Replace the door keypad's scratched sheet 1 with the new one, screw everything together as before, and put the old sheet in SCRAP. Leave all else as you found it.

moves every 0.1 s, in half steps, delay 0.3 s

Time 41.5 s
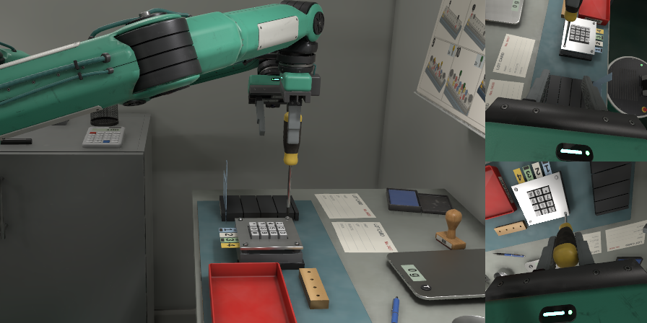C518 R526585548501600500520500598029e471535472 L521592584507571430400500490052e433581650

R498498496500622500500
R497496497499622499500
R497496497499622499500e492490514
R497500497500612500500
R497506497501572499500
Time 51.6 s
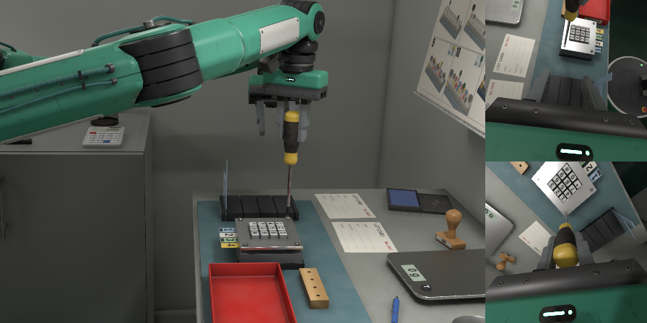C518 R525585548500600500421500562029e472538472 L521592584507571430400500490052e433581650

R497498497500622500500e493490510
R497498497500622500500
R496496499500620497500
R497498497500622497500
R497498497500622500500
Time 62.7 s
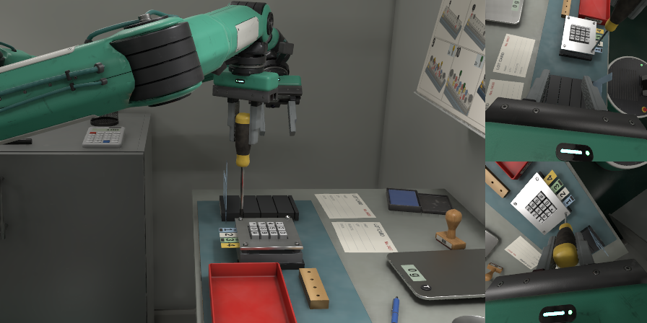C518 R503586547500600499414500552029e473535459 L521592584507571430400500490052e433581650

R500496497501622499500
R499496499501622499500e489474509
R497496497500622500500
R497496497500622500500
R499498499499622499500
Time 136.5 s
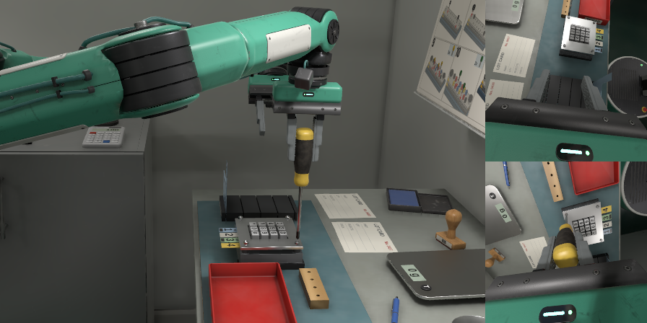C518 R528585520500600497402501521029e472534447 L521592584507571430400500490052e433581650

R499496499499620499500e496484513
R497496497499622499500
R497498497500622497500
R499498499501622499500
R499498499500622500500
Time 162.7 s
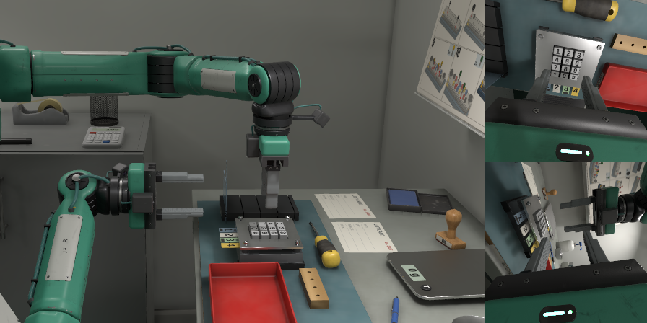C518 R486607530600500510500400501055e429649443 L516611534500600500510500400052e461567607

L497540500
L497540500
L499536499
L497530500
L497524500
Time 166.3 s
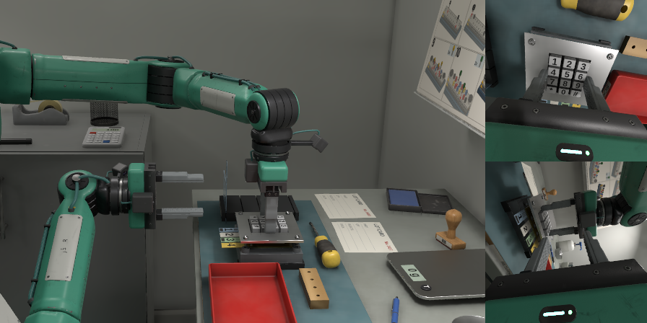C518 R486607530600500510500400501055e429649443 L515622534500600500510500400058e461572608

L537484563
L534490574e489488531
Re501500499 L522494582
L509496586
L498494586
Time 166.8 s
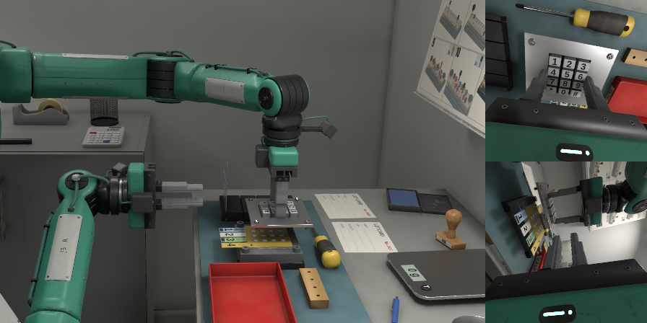C518 R486607530600500510500400501016e430650443 L522617544500600500510500400058e459569613

L491498588
L491498588
L489500587
L489504581
L490510571
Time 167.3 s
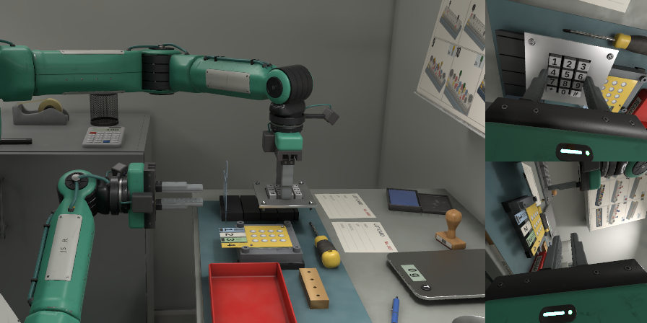C518 R486607530600500510500400501016e429650443 L523617567500600500510500400058e452569628

L493526545
L496540518
L497540503
L499532499e500514497
L499522499e500508497
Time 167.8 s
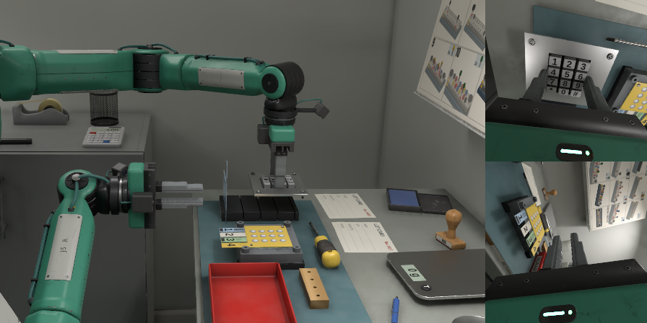C518 R486607531600500510500400501016e429650443 L521621585500600500510500400058e445572637

L499518499e501508496
Le506502494
L498500496
hold
hold
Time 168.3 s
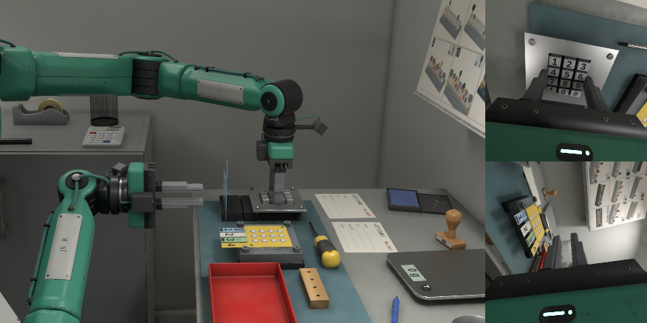C518 R485607531600500510500400501016e429649443 L522629585500600500510500400058e445574637

hold
hold
hold
R498500496
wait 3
R500512500 L497500500500500500517
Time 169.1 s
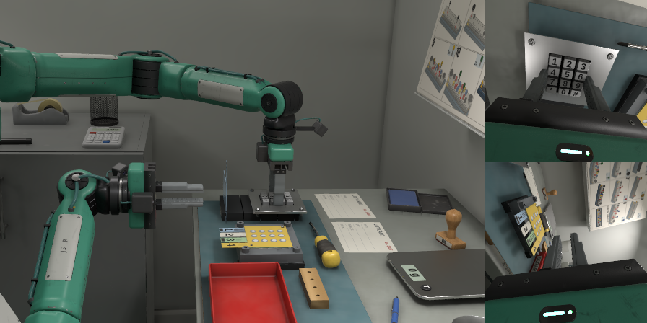C518 R486608530600500510500400501016e429650443 L522629585500600500510500400058e445574637

R503530503
R504552507
R507566510 L499494499
R513570510501500499500e486506489 L499478499
R519562509e494500492 L500456497
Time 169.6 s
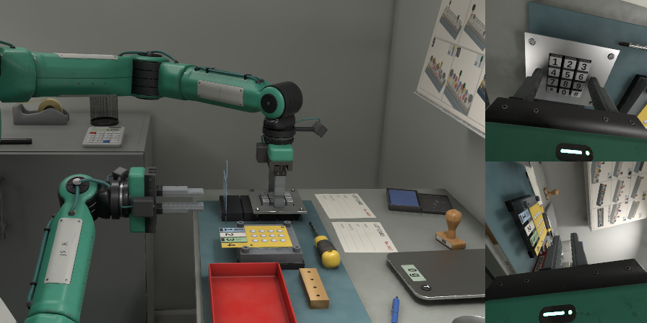C518 R486611531600500510500400501016e428650442 L521630585500600500510500400075e445574637

R526544505 L500430494500506500500
R531524502 L498410490500518500500
R533508501 L494414483500538500500
R530502501 L494430478501556501500
R526500502 L492450473501568501500
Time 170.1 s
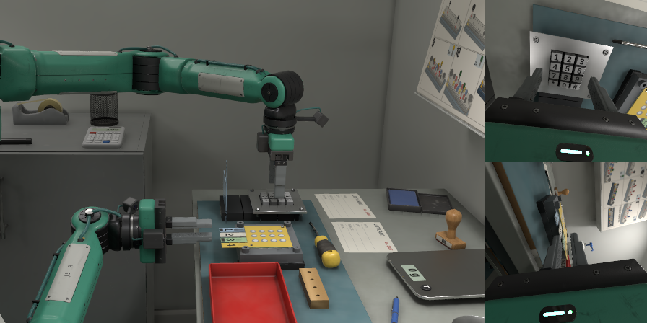C518 R492627533600499509499400500016e426651439 L522619584500600500507500400075e446569637

R521498501 L489460471500574500500
R513498501 L484466468504574496500e504480493
Re507496501 L479466464508574491500e503476494
L472470460511572486500e499482501
L465474456514570477500e492488512
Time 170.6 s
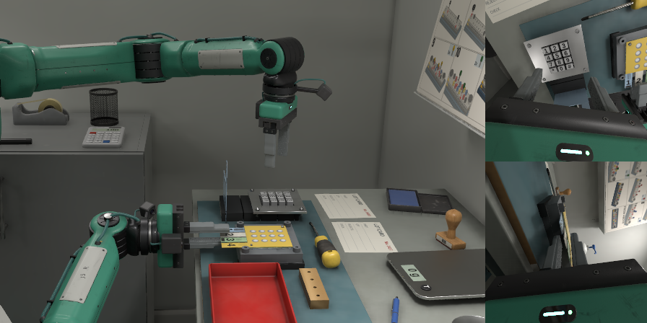C518 R499628534600499509499400500016e428650440 L520604578501600500453501412075e447563635

L455482452516566468500e488488516
L449484449518562464500
R499498499 L449486449517554461500
L454486453515546464500
L462490464512534473500
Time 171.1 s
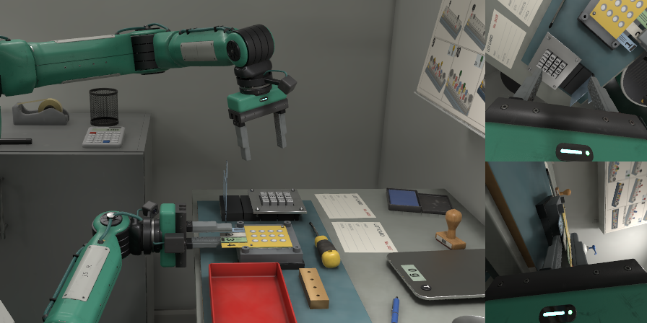C518 R499628534600499509499400500016e428650440 L511598567524597507413525458075e445558638

L475494477508522483500
L488496486503512491500
L496498496500504497500
L499498499
hold
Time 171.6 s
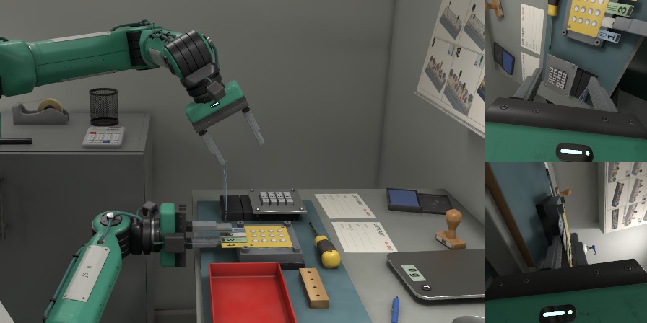C518 R499628534600499509499400500016e429650440 L502596558549587506414550491075e443558641

hold
hold
R499500499500500500494 L499498499500500500494
hold
R499500499500500500497
L496498499500500500494
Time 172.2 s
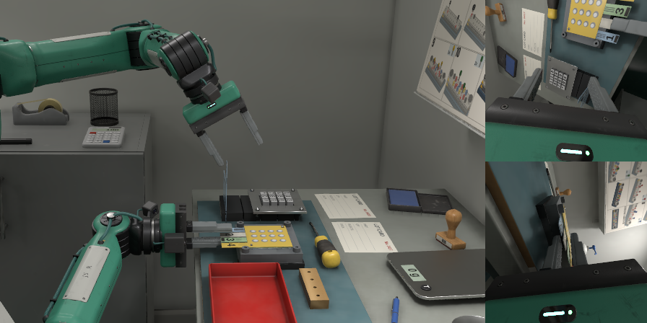C518 R499628534600499509499400500016e429650440 L502596558550587505414550492075e443558641

R499498499500500500497
L499498499500500500494
R499498499
L499498499500500500494
hold
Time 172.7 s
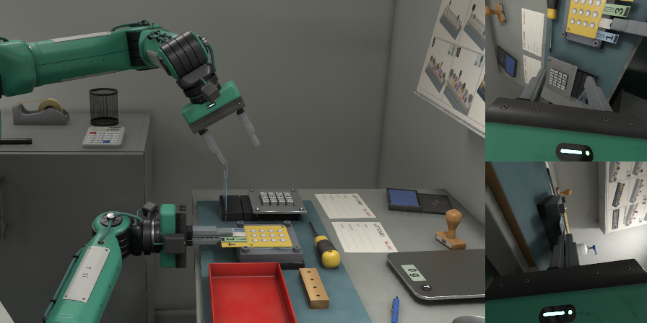C518 R499628534600499509499400500000e429650440 L502596558550587505414550492057e443558641

L499498499501500499494
hold
L499498499500500500494
hold
L497498500500500500494
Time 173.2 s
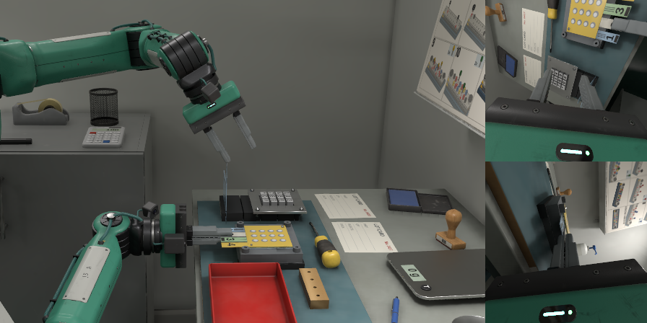C518 R499628534600499509499400500000e428650440 L502596558550586505414550492045e443558641

hold
L497498497500500500494
hold
L499498499500500500494
hold
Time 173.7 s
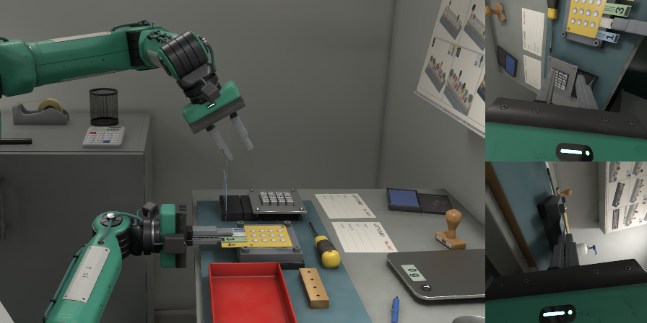C518 R499628534600499509499400500000e428650440 L502596558550587505414550492027e443558641

L499498499500500500495
R499494499
R499488499
R499486499
R499486499
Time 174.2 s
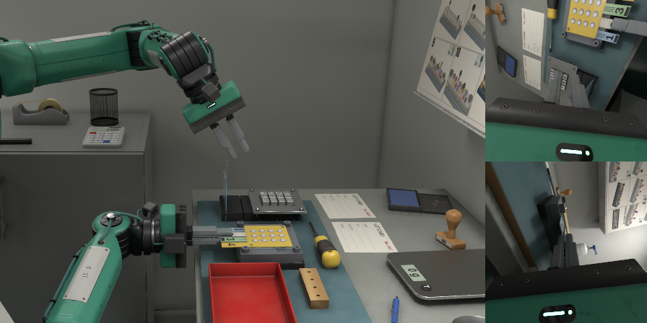C518 R499628534600500509499400500000e429650440 L502596558550587505414550492016e443558641

R499486499
R499488499
R499492499
hold
hold
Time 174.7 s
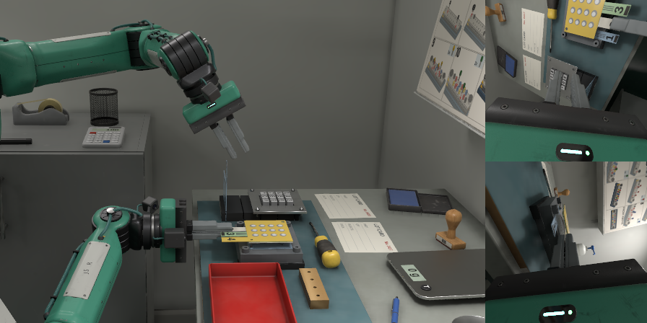C518 R499625534600499509499400500000e429649440 L502596558550587505414550492016e443558641

hold
R499490499 L499496499503500489500
R498484496 L500496497502500477500
R500482486 L501494496502500466500
R499486477 L501494496503500459500
R501490470 L501492493505500455500
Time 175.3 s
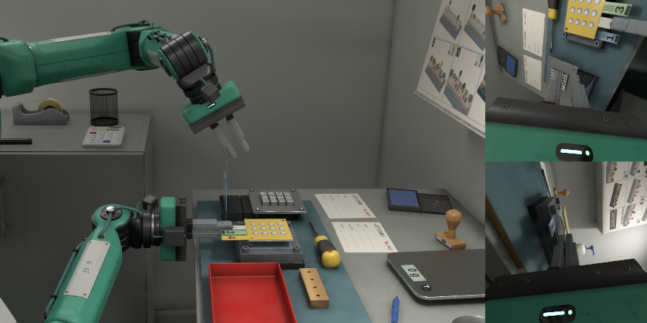C518 R499624534600500509499400500000e429649440 L502596558552585505415552492016e443558641

R502494466 L501490493505500455500e500510500
R502496466e501492467 L500490494505500455500
R502498466e501490467 L500488494503500453500
R502496466 L497488494503502453500
R502498466 L497490494505502455500
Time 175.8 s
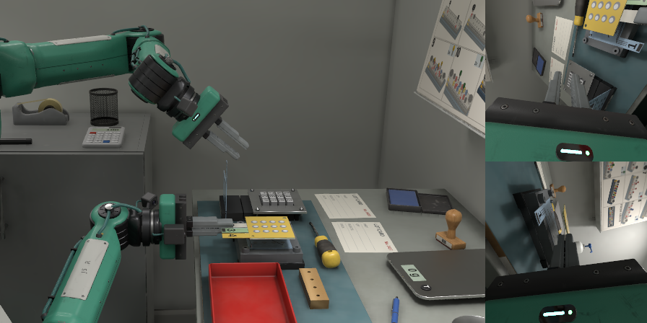C518 R500621528600500510499400500000e429649436 L503594557579561508439579494016e441561642

R501496467 L493492493505500455500
R501496467 L488498489503500456500
R502496466 L478506482503500462500
R502496466 L471516478503500467500
R502498466 L467526474502500477500e522534466
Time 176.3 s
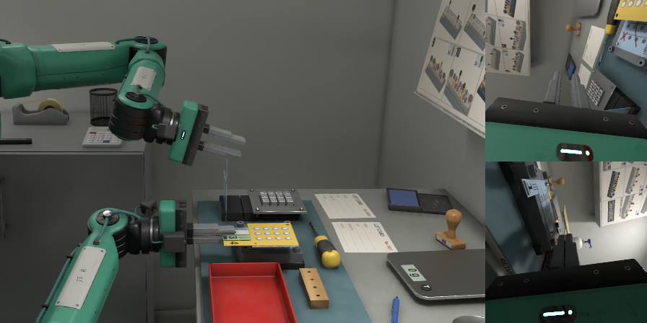C518 R500621519600499510499400500000e428646425 L502592555597520510480598498016e443569641

R502498469 L467532474
R501496467 L465532473500500497500
R501496467 L464534474
R502496469e498486470 L465536475
R502496474e501486476 L468536475
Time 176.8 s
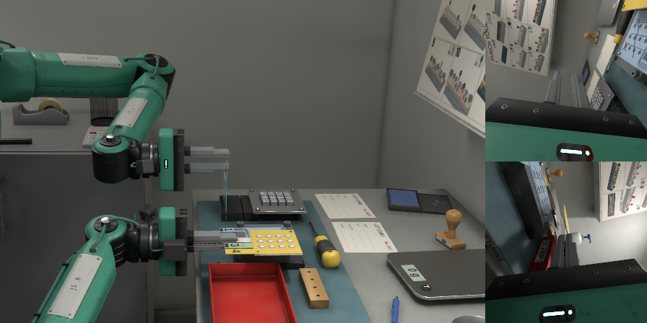C518 R501621510600499510499400500000e426644417 L495599549600500510500600500016e448578632

R501496479 L471530478
R500498483 L476524482e502536480
L484514490e498526490
R499498499 Le497512497
hold
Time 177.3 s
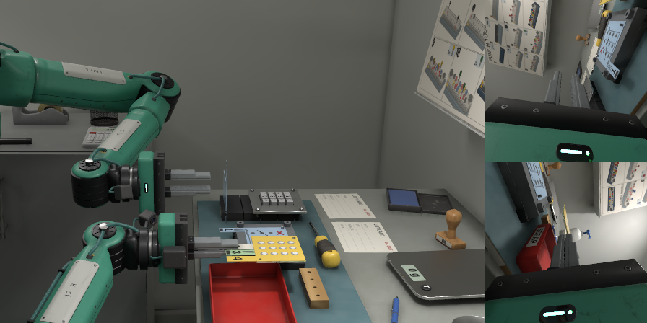C518 R502620503600499510499400500000e425642410 L487608543600500510500600500016e450587625

L499498499
hold
hold
R499498501
hold
